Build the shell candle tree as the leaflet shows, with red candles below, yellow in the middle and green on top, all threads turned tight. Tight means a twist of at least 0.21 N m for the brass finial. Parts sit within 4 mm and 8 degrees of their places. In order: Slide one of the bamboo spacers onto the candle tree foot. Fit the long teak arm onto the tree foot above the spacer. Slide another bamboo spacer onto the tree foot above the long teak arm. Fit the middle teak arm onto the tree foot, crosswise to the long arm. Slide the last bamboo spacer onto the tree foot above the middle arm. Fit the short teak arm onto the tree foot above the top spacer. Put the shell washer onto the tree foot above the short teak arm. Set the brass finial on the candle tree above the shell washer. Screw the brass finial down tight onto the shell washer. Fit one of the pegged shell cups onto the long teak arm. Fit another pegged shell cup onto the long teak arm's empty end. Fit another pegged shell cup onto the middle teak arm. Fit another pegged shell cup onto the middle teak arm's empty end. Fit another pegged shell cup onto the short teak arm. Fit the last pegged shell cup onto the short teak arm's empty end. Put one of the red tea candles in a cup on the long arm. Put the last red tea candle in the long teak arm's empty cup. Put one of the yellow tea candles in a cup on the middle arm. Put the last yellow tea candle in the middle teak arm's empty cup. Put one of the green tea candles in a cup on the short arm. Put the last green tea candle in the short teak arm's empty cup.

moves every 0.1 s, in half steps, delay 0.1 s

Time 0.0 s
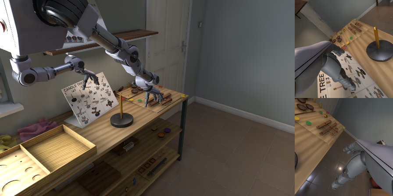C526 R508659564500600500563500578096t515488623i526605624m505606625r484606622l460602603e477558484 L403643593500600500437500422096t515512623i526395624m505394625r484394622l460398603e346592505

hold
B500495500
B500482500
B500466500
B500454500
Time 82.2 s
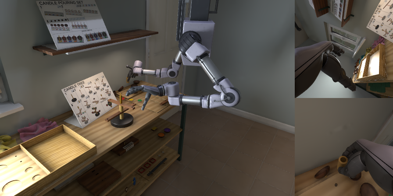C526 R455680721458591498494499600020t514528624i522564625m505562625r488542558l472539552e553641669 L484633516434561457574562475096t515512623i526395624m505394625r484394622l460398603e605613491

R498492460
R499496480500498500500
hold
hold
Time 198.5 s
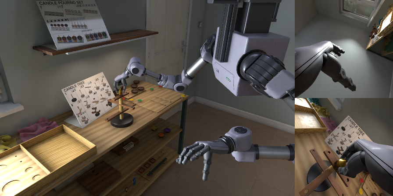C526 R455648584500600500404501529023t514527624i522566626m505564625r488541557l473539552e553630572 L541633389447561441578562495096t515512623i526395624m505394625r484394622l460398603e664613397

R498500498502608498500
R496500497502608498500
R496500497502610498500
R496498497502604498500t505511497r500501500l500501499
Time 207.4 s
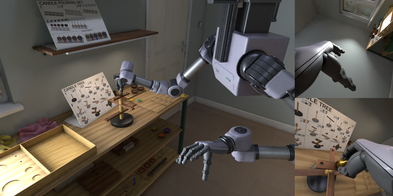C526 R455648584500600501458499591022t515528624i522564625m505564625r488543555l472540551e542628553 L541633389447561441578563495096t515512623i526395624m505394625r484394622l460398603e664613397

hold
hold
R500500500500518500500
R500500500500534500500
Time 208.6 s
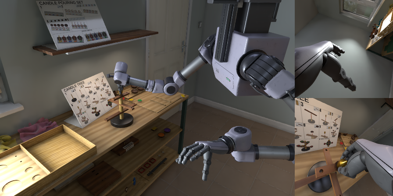C526 R455648584500600501491499600022t515528624i522565625m505564625r488543555l472540551e535623549 L541633389447561441578563495096t515512623i526395624m505394625r484394622l460398603e664613397

R500500498498518500500
R500500498498534500500
R500498498500526498500
Rt508531488i499484495m500483492
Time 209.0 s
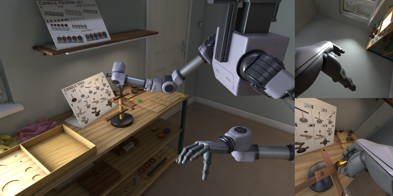C526 R455648584500600500506500600022t514528624i522565625m505564625r488543555l472540551e533620548 L541633389447561441578563495096t515512623i526395624m505394625r484394622l460398603e664613397

R500500498500502500500
hold
Rt505523492i499487496m500487494
Rt501508498i500496499m500495498
Rt500499500i500501500m500501500
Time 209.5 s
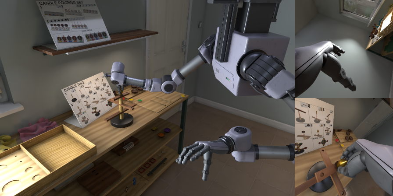C526 R455648584500600501507499600022t516528624i522565625m505564625r488543555l472540551e532619547 L541633389447561441578563495096t515512623i526395624m505394625r484394622l460398603e664613397

hold
Rt500499500
Ri500500499m500500499
Rt500497500i500502500m500502500
Rt500494500i501507500m500507500r500499503l500499502
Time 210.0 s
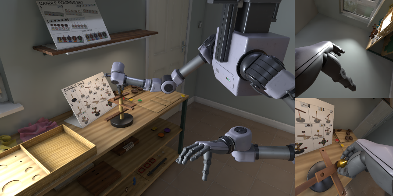C526 R455648584500600501508499600027t515526624i522567625m505567626r488543555l472540551e532619547 L541633389447561441578563495096t515512623i526395624m505394625r484394622l460398603e664613397

Rt500493500i501509500m500510499r500498506l501498505
Rt500496500i501506500m500506499r500497507l501497506
Ri500501500m500502500r500498506l500499505
Rr500499505l500500504
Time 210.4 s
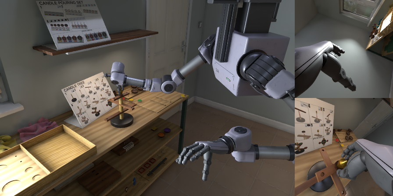C526 R455648584500600501508499600041t515519624i523576625m505576625r489540562l473537556e531619547 L541633389447561441578563495096t515512623i526395624m505394625r484394622l460398603e664613397

hold
Rl500500502
hold
hold
R500500500500484500500
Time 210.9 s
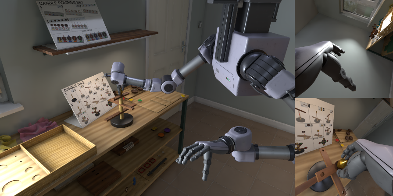C526 R455648584500600501508499600040t515519624i523574625m505575625r489540566l473537559e531619547 L541633389447561441578563495096t515512623i526395624m505394625r484394622l460398603e664613397

R500500500500464500500
R502500500500436500500
R502500502498410500500
R502500502498398500500
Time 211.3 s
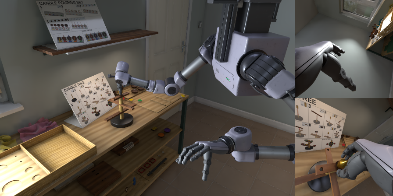C526 R454648584500600500472500596040t515519624i523574625m505575625r489540566l473537559e537624549 L541633389447561441578563495096t515512623i526395624m505394625r484394622l460398603e664613397

R500500500500398500500
R500500500500394500500
R500500500498394502500
R500498500498392502500
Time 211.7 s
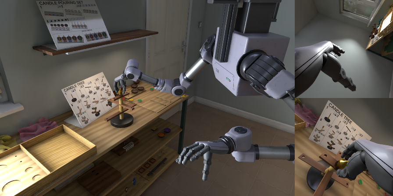C526 R455649584501600501413500550040t515519624i523574625m505575625r489540566l473537559e549631562 L541633389447561441578562495096t515512623i526395624m505394625r484394622l460398603e664613397

R500498500498398500500
R500498500498422502500
R500498500496450501500
R502500500498476500500
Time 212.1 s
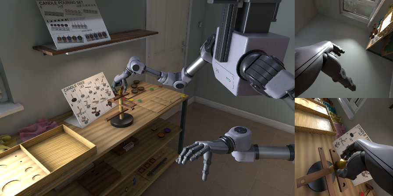C526 R455648584500600502401500487040t515519624i523574625m505575625r489540566l473537559e555627580 L541633389447561441578563495096t515512623i526395624m505394625r484394622l460398603e664613397

R500498500
hold
R500500500498500500500
hold
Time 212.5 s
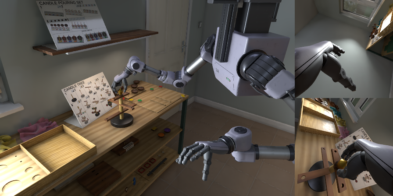C526 R455648584500600501402501481040t515519624i523574625m505575625r489540566l473537559e555625583 L541633389447561441578562495096t515512623i526395624m505394625r484394622l460398603e664613397

hold
Rt500501500i500498500m500498500
Rt500504500i500495500m500495500
Rm500495500
Rt500504500i500495500m500495500
Rt500504500i500495500m500495500
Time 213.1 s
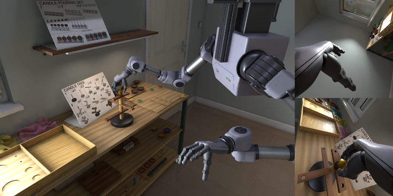C526 R455648584501600500402501481033t515522624i523570625m505571626r489540566l473537559e555625583 L541633389447561441578563495096t515512623i526395624m505394625r484394622l460398603e664613397

Ri500495500m500495500
Rt500503500i500495500m500494500
Rt500499500i500499500m500494500
Rt500505499i500497499m500497499
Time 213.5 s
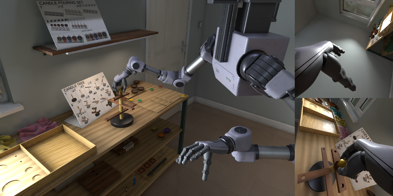C526 R455648584500600500402500481026t515524624i522565626m505565626r489540566l473537559e555625583 L541633389447561441578563495096t515512623i526395624m505394625r484394622l460398603e664613397

Rt501518495i499491497m500493496r500501498l500500498
Rt503529490i499486495m500488493r500500497
Rt502522493i499489496m500490495l500500497
R500500500500502500500t502522493i499488496m500489495r500500497
R500500500500516500500t503523493r500500497l500500498
R500500500500528500500m500488496l500500498
R500500500500528500500t503524492i499487496m500488495r500500497l500500498
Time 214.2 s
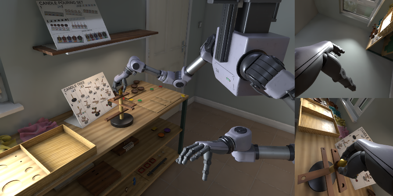C526 R455648584501600500401501485022t514527624i522564625m505564625r489540561l473538556e555626582 L541633389447561441578563495096t515512623i526395624m505394625r484394622l460398603e664613397

R500500500502524500500t505527491i499486496m500486495l500500498
R500500502502528500500t507530489i499485495m500485493r500501497l500501498
R500500502500532500500t508531489i499485495m500484493l500501498
R500500502500522500500l500501498
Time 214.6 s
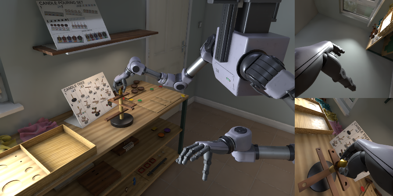C526 R455648584500600500400500506022t512527624i522564625m505564625r489540558l473538554e555628577 L541633389447561441578563495096t515512623i526395624m505394625r484394622l460398603e664613397

Rt509531488r500501499
hold
Rr500501499l500501499
R500500500500504500500
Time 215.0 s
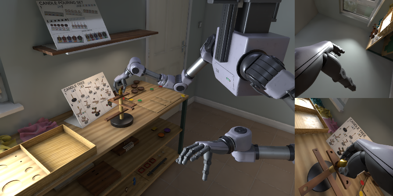C526 R455648584500600500401500515022t512527624i522564625m505564625r488542556l473539552e554629575 L541633389447561441578563495096t515512623i526395624m505394625r484394622l460398603e664613397

R500500500500520500500
R500500500500534500500
R500500500500526500500
hold
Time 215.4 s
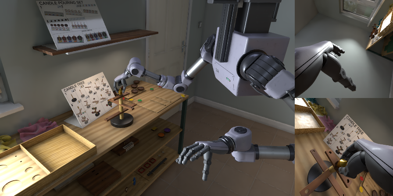C526 R455648584500600500404500527021t512527624i522564625m505564625r488542556l472540551e554630572 L541633389447561441578563495096t515512623i526395624m505394625r484394622l460398603e664613397

Rt510531488i499484495r500501500l500501500
hold
R500500500502504500500
R500500500502516500500
